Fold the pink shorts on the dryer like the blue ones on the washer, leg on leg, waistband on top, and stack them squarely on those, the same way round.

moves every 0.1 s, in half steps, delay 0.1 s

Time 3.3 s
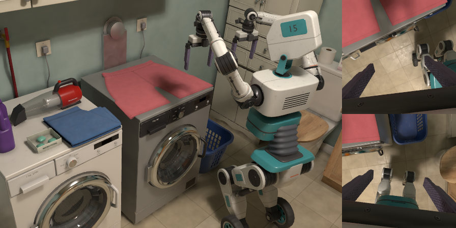C534 R624718735500600500589500545128e698665736 L554706675500600500589500545128e576666608

hold
B500500504
B500500513
B500500526
L499500498 B500500539
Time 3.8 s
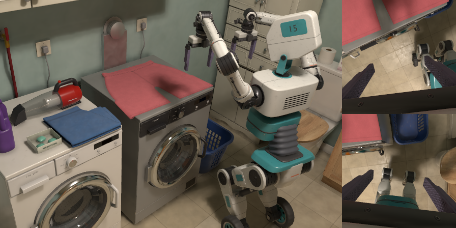C534 R621718733500600500587500549128e695665737 L553706670500600500587500549128e578666604

R499500498 B500500550
B500500559
L500500498 B500500566
B500500571
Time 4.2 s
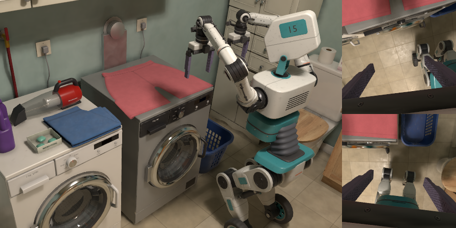C534 R608718722500600500577500563128e680665740 L553706648500600500577500563128e588666588

R498500500 B500500574
B500500574
R500500500 B500500572
B500500568
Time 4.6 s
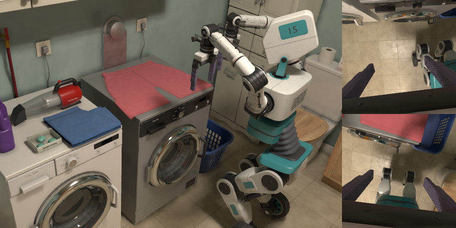C534 R596718708500600500563500577128e665665739 L557706625500600500563500577128e601666574

B500500561
B500500552
B500500541
L500500502 B500500530
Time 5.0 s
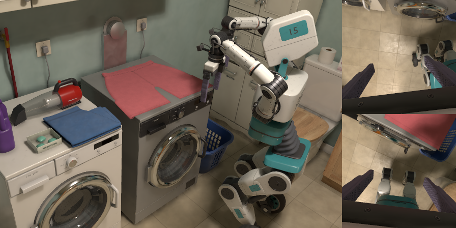C534 R587718692500600500547500588128e647665736 L565706603500600500547500588128e621666561

R501500502 B500500517
L500500502 B501500509
L500500502 B506500515
B513500531
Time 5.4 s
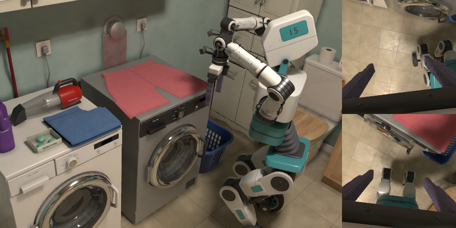C534 R585718689500600500543500590128e643665735 L567706598500600500543500590128e624666559

B519501548
B523501556
R499500498 L500500498 B523501556
B519501547
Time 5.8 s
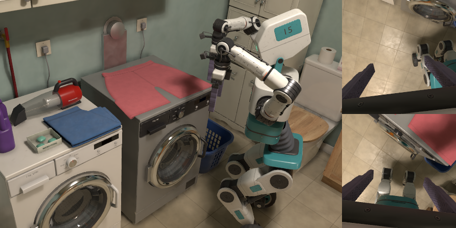C534 R572718678500600500528500596128e622665733 L568706586500600500528500596128e632666556

B512501532
R502500500 B505500514
R501500502 L501500502
B500500500
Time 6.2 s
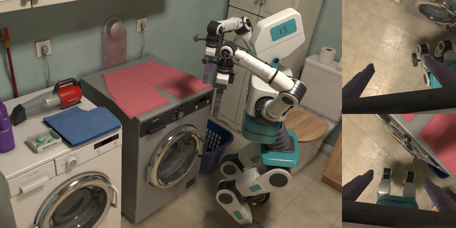C534 R568718674500600500522500597128e614665731 L570706581500600500522500597128e635666555

B501500503
R500500500 B502500506
B503500508
B504500509
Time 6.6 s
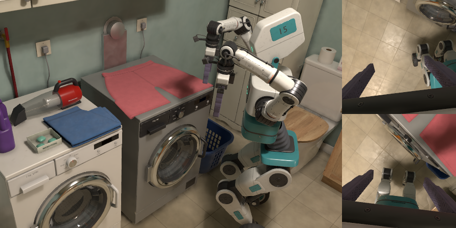C534 R567718673500600500521500598128e612665731 L570706580500600500521500598128e636666555

L498500500 B504500511
B505500512
B505500513
B506500514
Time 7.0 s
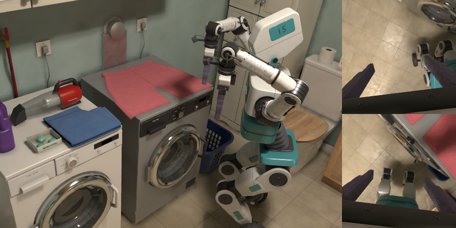C534 R565718670500600500517500598128e608665729 L571706577500600500517500598128e637666555

B506500515
B506500515
B506500516
B507500517
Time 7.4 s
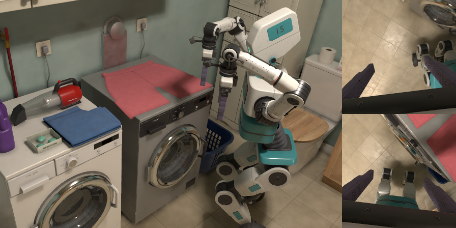C534 R562718666500600500513500599128e602665727 L572706574500600500513500599128e640666554

B507501517
L500500500 B507501517
B507500517
B507500517
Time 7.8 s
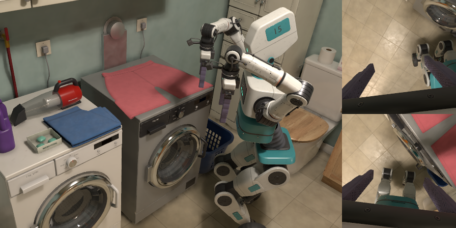C534 R559718661500600500507500600128e596665725 L574706569500600500507500600128e642666554

B507500517
B506500517
B506500516
B506500514
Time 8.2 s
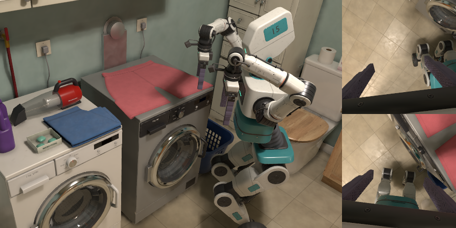C534 R556718656500600500502500600128e590665722 L576706566500600500502500600128e645666553

B506500513
B505500513
B504500512
B504500510
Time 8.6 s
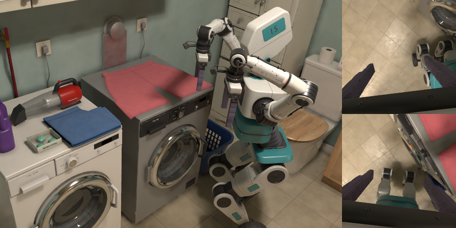C534 R554718653500600500498500600128e585665719 L577706563500600500498500600128e647666553

B504500509
B503500507
B502500506
B501500504
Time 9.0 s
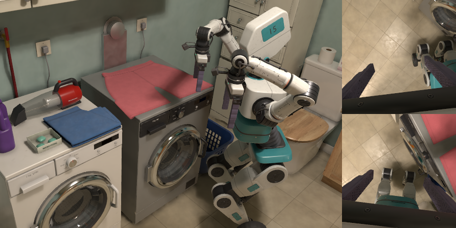C534 R553718650500600500496500600128e582665718 L578706561500600500496500600128e648666553

hold
hold
B501500501
hold
B501500502
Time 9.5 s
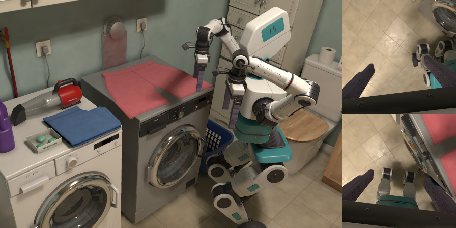C534 R553718650500600500496500600128e582665718 L579706561500600500496500600128e648666553

B501500502
B501500503
B501500503
B501500504
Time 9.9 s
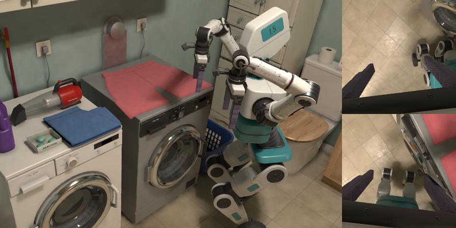C534 R552718649500600500495500600128e581665717 L579706561500600500495500600128e649666553

B502500504
B502500505
B502500506
B502500506
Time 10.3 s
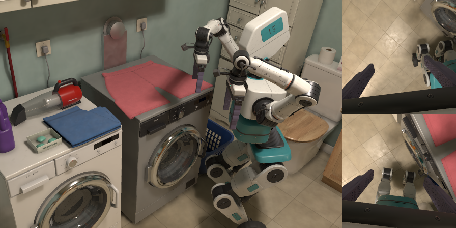C534 R552718648500600500493500600128e579665716 L579706560500600500493500600128e650666553

B503500506
B503500507
B503500507
B503500507
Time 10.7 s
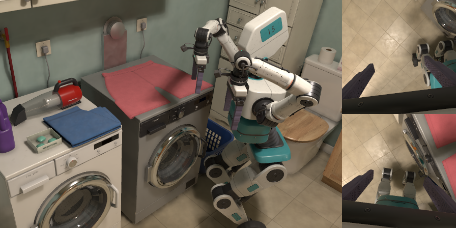C534 R551718646500600500491500600128e577665715 L580706558500600500491500600128e651666554

B503500508
B503500508
B504500509
B498501492
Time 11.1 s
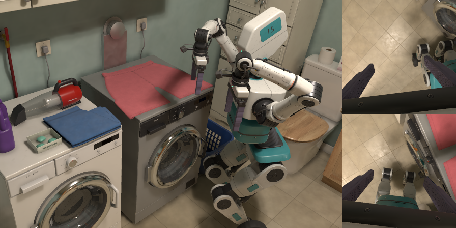C534 R551718644500600500490500599128e575665713 L582706557500600500490500599128e652666553

B494501479
B494501480
hold
hold
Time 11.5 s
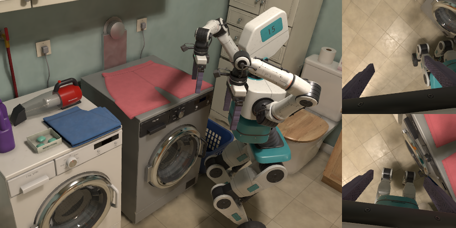C534 R552718648500600500493500600128e579665716 L579706560500600500494500600128e649666553

hold
hold
hold
hold
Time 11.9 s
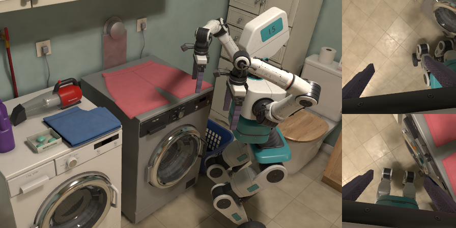C534 R552718647500600500493500600128e579665716 L579706559500600500493500600128e649666553

hold
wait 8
B499500497
B497500493
B496500491
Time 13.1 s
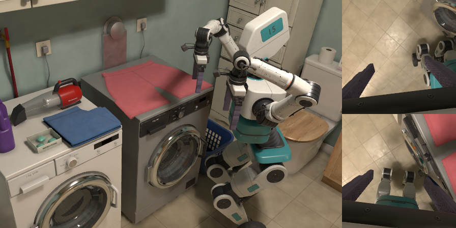C534 R552718648500600500494500600128e580665716 L579706560500600500494500600128e649666553

B497500493
R500498500 L500498500 B501500502
R499490498e500490498 L500490498e502490500
R499474496e499474498 L501476496e502474499
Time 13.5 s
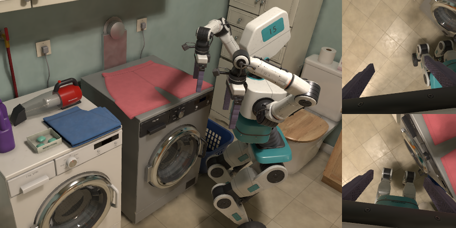C534 R552717648500600500495500600128e581664716 L579705560500600500495500600128e649665553

R502460500e500460500 L502460500e500460500
R501450502e502456500 L501448502e497454503
R500448502e502458499 L498448501e495454503
R500456500e500460500 L498456500e498458501
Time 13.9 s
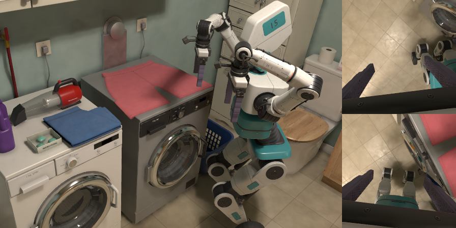C534 R552707649500600500495500600128e581655716 L579695560500600500495500600128e648656554

R500460500e500460500 L500460500e500460500
R500462500e500460500 L500460500e500460500
R500460500e500460500 L500460500e500460500
R500462500e500460500 L500464500e500460498
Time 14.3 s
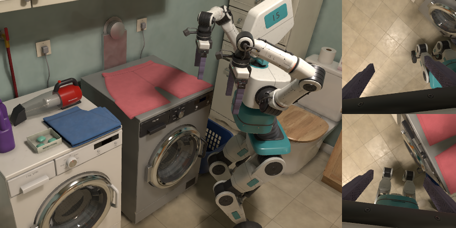C534 R552698649500600500495500600128e581646716 L579686560500600500495500600128e648647554

R500468500e500460502 L500468500e503462497
R500482500e497468503 L500480500e503472495
hold
hold
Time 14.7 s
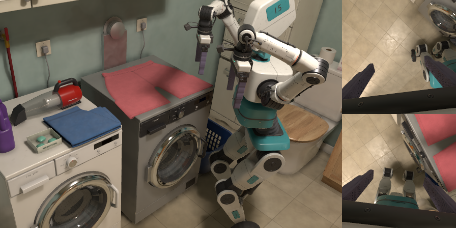C534 R552693649500600500495500600128e581640717 L579681560500600500495500600128e649641553

hold
hold
R500498500
B500500504
B500500518
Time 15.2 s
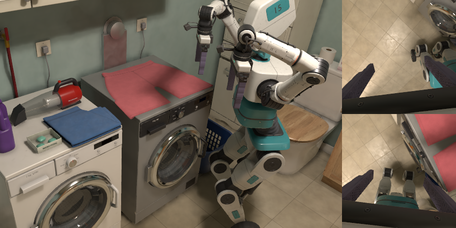C534 R552693649500600500495500600128e581640716 L579681560500600500495500600128e649641553

B500500536
L503500497 B500500550
B500500556
R500500498 B500500553
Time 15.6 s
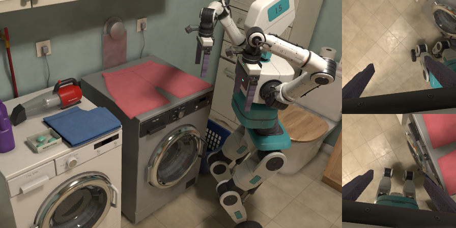C534 R554693638500600500483500599128e574640707 L592681553500600500483500599128e664641554

B500500543
B500500526
hold
R499500504 L497500503
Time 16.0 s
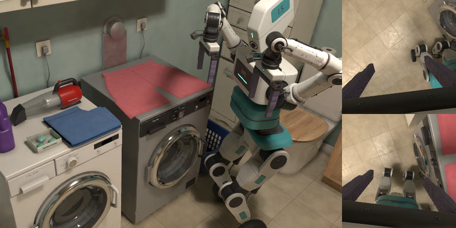C534 R558693628500600500472500596128e570640700 L604681547500600500472500596128e674641556

B501500498
R500498500 B503500499
hold
B503500500
